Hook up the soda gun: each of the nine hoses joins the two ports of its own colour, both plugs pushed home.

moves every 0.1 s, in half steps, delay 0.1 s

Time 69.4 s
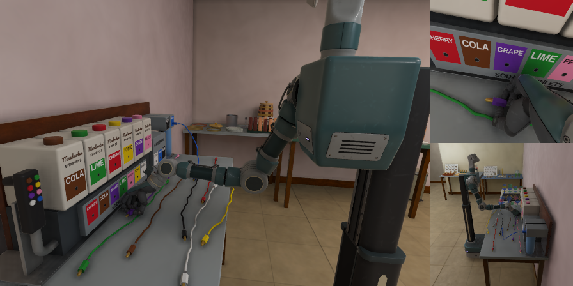C514 R426621443485589457406500533007t518531606i518563608m506543574r490540566l478539560e538581447

Rt500503498i501495498l500500499
R502502499t501511494i503487493m500500497r500500497l501500498
Rt502518490i504481489l501500497
Rt501519490i503482489m500500497r500500497
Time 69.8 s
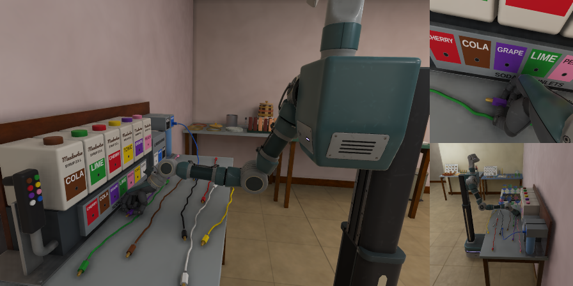C514 R426621443485589457406500533004t518533605i519560606m506543573r490540564l479539558e538581447

Rt502519490i503484492m500500497r500500497l501500497
Rm500500497r500500497
R502490499t501520489i503483491m500500497r500500497l501501498
R502476499m500500497r500500497l500500498
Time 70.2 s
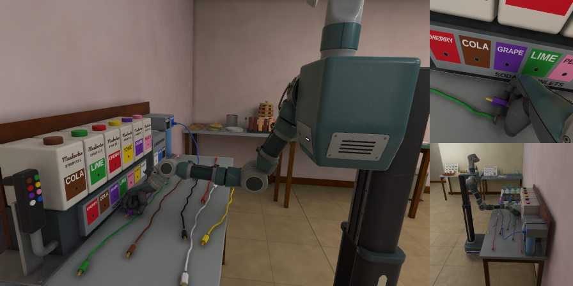C514 R426621443485589457406501533003t519534606i518559606m506543569r490540561l479539555e538581447

R504458499500504500500
R507442497500510500500t502520488i503482490m500500497r500501498l500500498
R516448496498522501500e515508499
R522466496497532499500e526508505
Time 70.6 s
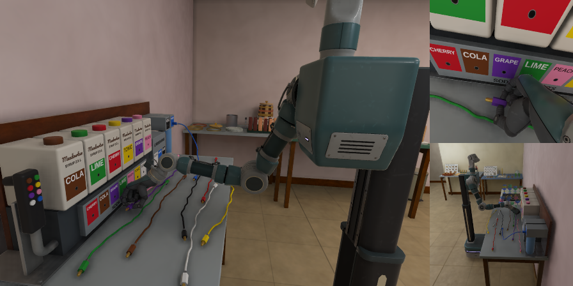C514 R427612443483589457408501539002t518534607i519559607m506543565r491540558l479539553e540582447

R526476494497536499500i504482489m500501498r499501499l500501499e526508505
R526480494497538499500e522508496
R523482493497538497500e517508494
R522482491495536498500m500501499r500501499l500501499e512506491
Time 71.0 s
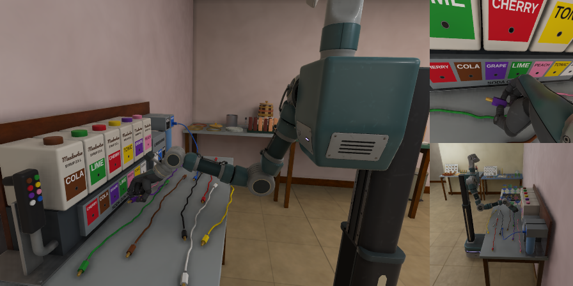C514 R432606442472588462424503565003t518534607i518559607m506544563r490541557l479540552e546584447

R523480493496538500500e510504498
R526480494497538499500e507500506
R524480495497538497500e500500500
R521484494497538497500e493498498
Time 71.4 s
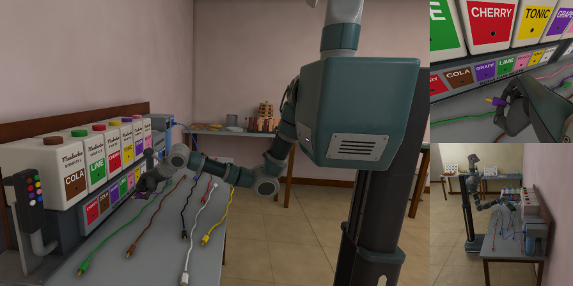C514 R436603442463587468442506582003t518534607i518559607m506545562r490542556l478541551e548585446

R510490494497538499500e485498493
R500496496497538499500e474494495
R494502496497536497500e465488503
R489506498497536497500e459482509
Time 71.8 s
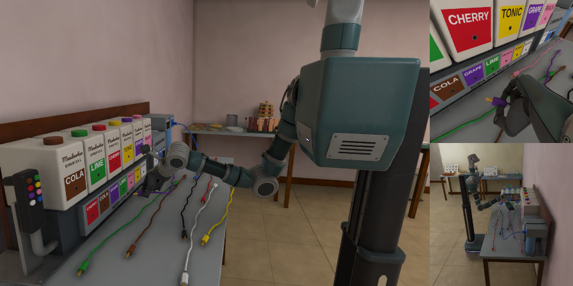C514 R437601441457587477468509594003t518534607i518559607m506545562r490542556l478541551e543583446

R487506499497538497500e457482506
R489506498497538497500e457484493
R488506496497538499500e455482489
R483506496497538499500e454482479
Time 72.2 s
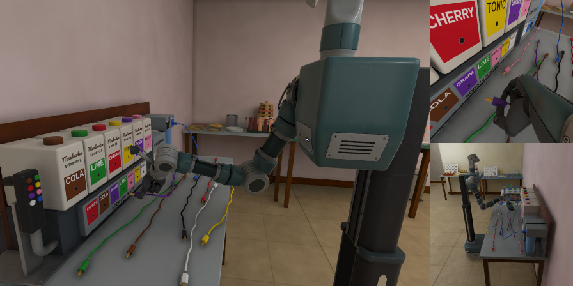C514 R434603442453588488496512599003t518534607i518559607m506545562r490542556l478541551e534580445

R468510501497530499500e450480470
R449514502497520499500e443474468
R448512505497512499500
R460508502500506500500
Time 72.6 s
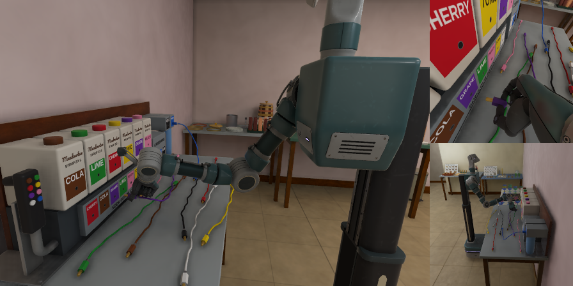C514 R425606443453588496516514598003t518534607i518559607m506545562r490542556l478541551e523575439

R481504501500502500500
R495500498
R501498497
hold
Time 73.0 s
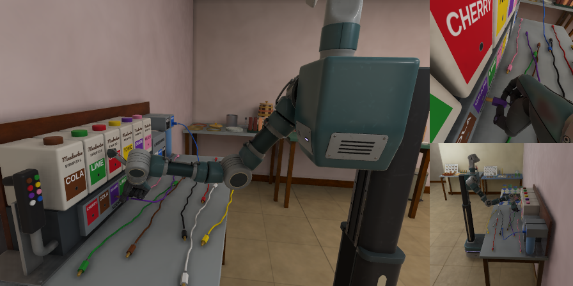C514 R421607443453588496518514597003t518534607i518559607m506545562r490542556l478541551e520573438

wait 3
R499498498501502502500
R497498497501504502500t501520487r500501500l500501500
R493498498501504502500
R491498499
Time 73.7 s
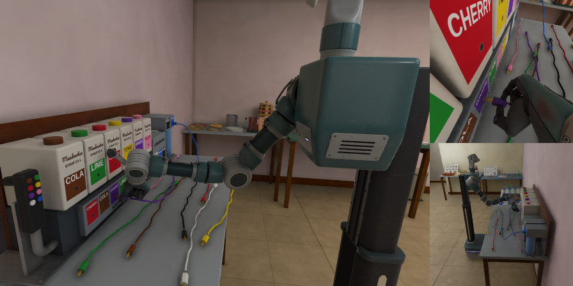C514 R420607443452588497519514597003t517534607i518559607m506545562r490543556l478542551e519573437

R491498499
R491496499499500503500
R493492498500500506500
R492490497501502508500t504520487
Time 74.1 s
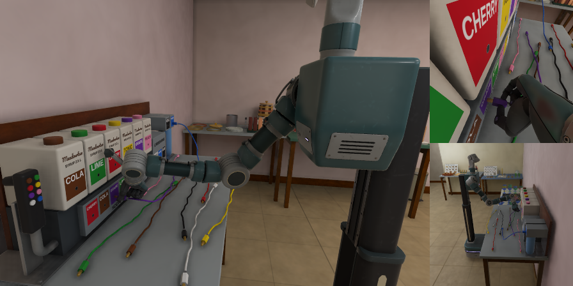C514 R418607444450587497520515597003t516534607i518560607m506545562r490543556l478542551e518572437

R490492495502502510500
R488492496502500512500
R490494495502500510500
hold
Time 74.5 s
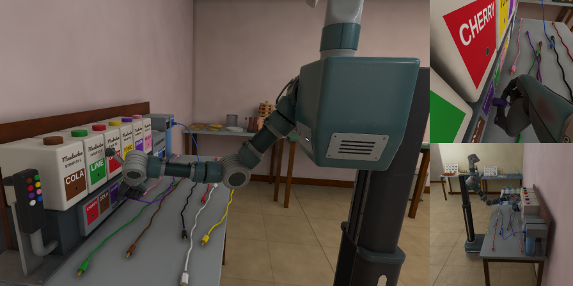C514 R417607444446584498520515597003t516534607i518560607m506545562r490543556l478542551e519572437

hold
hold
R489490498
R483490496
